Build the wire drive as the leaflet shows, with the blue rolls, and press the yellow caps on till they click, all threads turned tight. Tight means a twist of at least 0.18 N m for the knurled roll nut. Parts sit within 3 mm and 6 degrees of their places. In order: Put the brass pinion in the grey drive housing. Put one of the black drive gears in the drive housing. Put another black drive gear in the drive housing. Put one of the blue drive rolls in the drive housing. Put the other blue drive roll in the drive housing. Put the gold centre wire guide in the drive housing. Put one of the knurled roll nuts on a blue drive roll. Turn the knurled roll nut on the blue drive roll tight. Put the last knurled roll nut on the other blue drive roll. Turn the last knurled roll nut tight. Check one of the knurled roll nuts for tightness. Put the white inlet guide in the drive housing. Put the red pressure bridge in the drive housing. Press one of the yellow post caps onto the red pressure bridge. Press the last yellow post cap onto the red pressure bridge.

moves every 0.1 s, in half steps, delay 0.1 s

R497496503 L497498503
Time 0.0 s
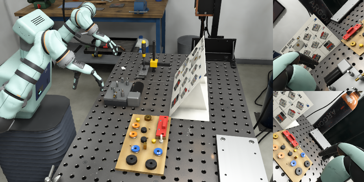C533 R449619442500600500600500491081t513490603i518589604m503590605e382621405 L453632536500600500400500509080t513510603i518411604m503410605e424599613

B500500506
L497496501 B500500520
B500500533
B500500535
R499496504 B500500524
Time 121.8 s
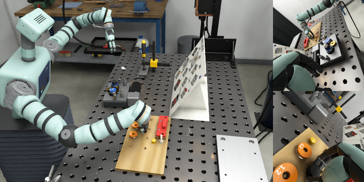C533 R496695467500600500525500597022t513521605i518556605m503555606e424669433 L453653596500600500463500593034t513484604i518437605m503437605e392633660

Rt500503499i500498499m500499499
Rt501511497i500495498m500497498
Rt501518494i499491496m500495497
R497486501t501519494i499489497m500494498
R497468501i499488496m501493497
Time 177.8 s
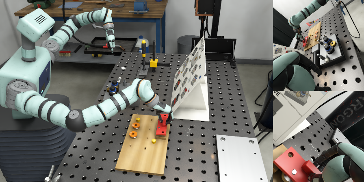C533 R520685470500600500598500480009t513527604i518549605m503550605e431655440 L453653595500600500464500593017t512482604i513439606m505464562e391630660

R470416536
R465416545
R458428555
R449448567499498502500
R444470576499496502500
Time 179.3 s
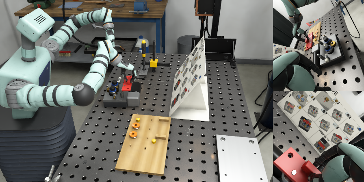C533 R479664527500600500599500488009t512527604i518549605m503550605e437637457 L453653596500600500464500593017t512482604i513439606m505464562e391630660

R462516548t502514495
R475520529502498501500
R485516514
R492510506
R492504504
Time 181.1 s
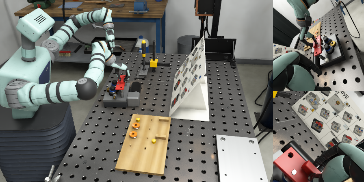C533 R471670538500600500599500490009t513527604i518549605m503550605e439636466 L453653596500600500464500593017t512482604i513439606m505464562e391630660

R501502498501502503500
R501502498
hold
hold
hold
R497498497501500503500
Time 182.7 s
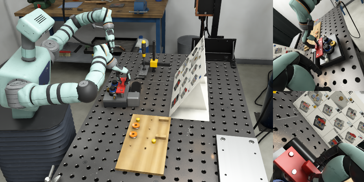C533 R472675538497600501599503489009t513527604i518549605m503550605e439640466 L453653596500600500464500593017t512482604i513439606m505464562e391630660

hold
Rt501511496i499493497m501497499
Rt500504499i500498499m500499500
Rt500499500i500501500m500501500
R499492497t500499500i500501500
R499480497t500498500i500501500m500502500
R498466493t500498500i500502500m500503500
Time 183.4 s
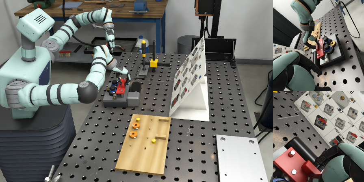C533 R472676538497600501599503490013t513526604i518551605m503551605e439640466 L453653596500600500464500593017t512482604i513439606m505464562e391630660

R509466469t500495500i500507500m500506500e496496480
R520474441500498500500t500494500i500509500m500508500e492510455
R529484417m500506500e488518437
R534492404499496497500
R536498402
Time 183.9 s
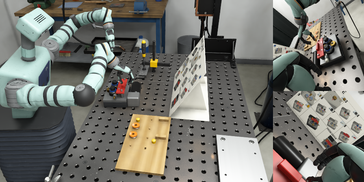C533 R476669526497600501600503491027t513520604i518559605m503559605e437640456 L453653596500600500464500593017t512482604i513439606m505464562e391630660

R535496404498496499500
R534496404500496500500
R534496402501496498500
R536498402
R536498402498498499500e474524459
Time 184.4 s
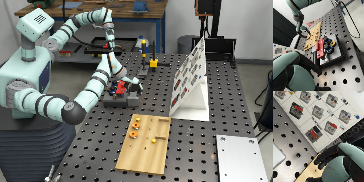C533 R487669499499600501600501495029t512519604i518560605m503560605e429646437 L453653596500600500464500593017t512482604i513439606m505464562e391630660

R537496401498496499500
R536498402499496497500
R535498404499496497500
R533498406
R530508413501498498500
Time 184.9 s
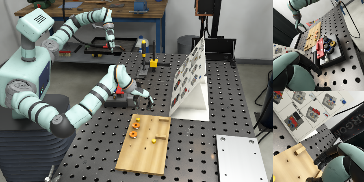C533 R498669472499600500600501499029t513519604i518560605m503560605e422650426 L453653595500600500464500593017t512482604i513439606m505464562e391630660

R527522423501498498500
R521534440
R516542455
R512544466
R506538477
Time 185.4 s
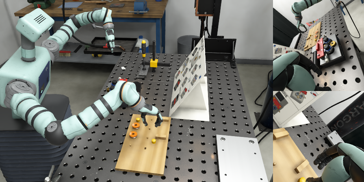C533 R505677453499600500600501500029t513519604i518560605m503560605e418654422 L453653595500600500464500593017t512482604i513439606m505464562e391630660

R502520488
hold
hold
hold
hold
hold
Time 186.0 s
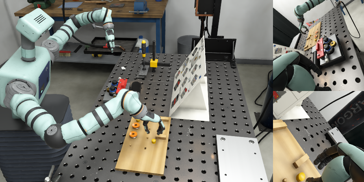C533 R506682450500600500600500500029t513519604i518560605m503560605e417657421 L453653595500600500464500593017t512482604i513439606m505464562e391630660

R499498502
hold
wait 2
R496512499498498499500
R496530499
R498536499
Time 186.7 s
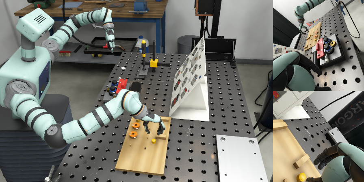C533 R506684450500600499600500501029t513519604i518560605m503560605e417658421 L453653595500600500464500593017t512482604i513439606m505464562e391630660

R498534499
R498532499
R497528501
R497516501
hold
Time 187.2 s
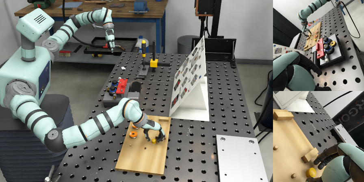C533 R507694450500600499600500501029t513519604i518560605m503560605e415663421 L453653595500600500464500593017t512482604i513439606m505464562e391630660

hold
Rt500502500i500497500m500497500
Rt500505500i500495500m500495500
Ri500495500m500495500
Rt500504500i500495500m500495500
Rt500504500i500495500m500495500
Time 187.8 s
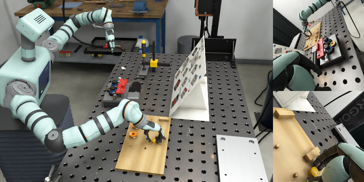C533 R507695450500600499600500501021t513522604i518556605m503556605e415663421 L453653595500600500464500593017t512482604i513439606m505464562e391630660

Ri500495500m500495500
Rt500503500i500495500m500495500
Rt500499500i500500499m500495500
Rt500504499i500497499m500499499
Rt501513496i499493497m500498498
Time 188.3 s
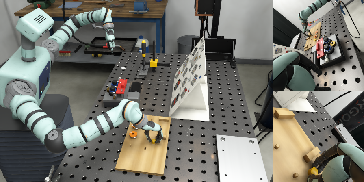C533 R507695450500600499600500501013t513524605i518551606m503549606e415663421 L453653595500600500464500593017t512482604i513439606m505464562e391630660

Rt502516495i499491497m500497498
hold
R496494499t501513496i500491497m501495498
R496478501
R496458505
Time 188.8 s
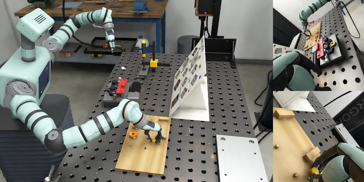C533 R507694450500600499600500501010t513527604i518550605m503550605e415663421 L453653595500600500464500593017t512482604i513439606m505464562e391630660

R492438518
R486424535t501514496i498491497
R482418547t502515495
R480420557i499490497
R475438572t502517494i500488496m500494497
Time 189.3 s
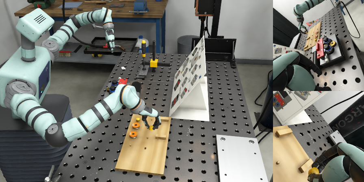C533 R504678457500600499600500501010t513527604i518550605m504550605e418655422 L453653595500600500464500593017t512482604i513439606m505464562e391630660

R469458582502502501500t502518493
R467478590502504501500i499488495m500493497
R467492594
R467496594500502500500
R467496594500504500500
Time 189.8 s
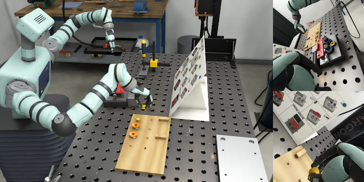C533 R497669480500600500600500499009t513528604i519549605m503550605e424649429 L453653595500600500464500593017t512482604i513439606m505464562e391630660

R467496594
R465496594502502501500
R465498596502504501500
R465498594
R465496594500502500500
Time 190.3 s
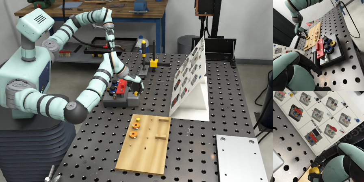C533 R488669507500600500600500495009t513528604i519549605m503550605e432645443 L453653595500600500464500593017t512482604i513439606m505464562e391630660

R467496594500502500500e524488576
R465496594500504500500e521490579
R466496592
R466498592502502501500
R467496588503502499500
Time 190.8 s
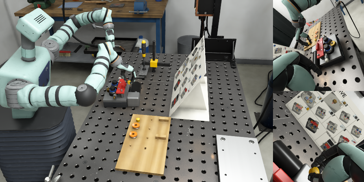C533 R479669533500600499600500492009t513528604i519549605m503550605e439640464 L453654596500600500464500593017t512482604i513439606m505464562e391630660

R471500570501502498500
R478504550500502500500
R488506530
R493508514
R494506506
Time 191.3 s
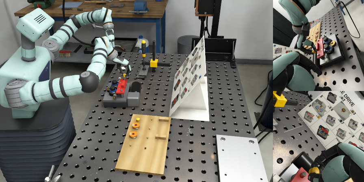C533 R473670551500600499600500490009t513528604i519549605m503550605e439637480 L453653596500600500464500593017t512482604i513439606m505464562e391630660

R495504502
hold
hold
hold
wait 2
R498496495
